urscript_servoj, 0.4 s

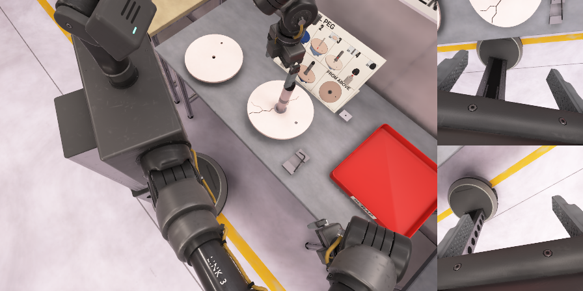R joints -13 117 9 120 -72 21 129, 363 -519 377, 0 0 -100, 0 -100 0, 110. L joints 141 -6 -122 96 -45 47 -163, 457 -21 479, 0 0 -100, 0 -100 0, 110. Torso joints 922. Base. Camera 140 -394 1086, 10 33 -94, 93 -37 -3
servoj([-0.2212, 2.0480, 0.1655, 2.0954, -1.2586, 0.3587, 2.2460]) # right
rq_move(0) # right
servoj([2.4686, -0.1076, -2.1255, 1.6769, -0.7912, 0.8198, -2.8492]) # left
rq_move(0) # left
set_torso([0.922])
set_base([0.000, 0.000, 0.0000])

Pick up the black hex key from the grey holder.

servoj([-0.2113, 2.0410, 0.1576, 2.0955, -1.2634, 0.3561, 2.2394]) # right
servoj([2.4683, -0.1145, -2.1240, 1.6706, -0.7920, 0.8223, -2.8473]) # left
set_base([0.000, 0.000, 0.0416])
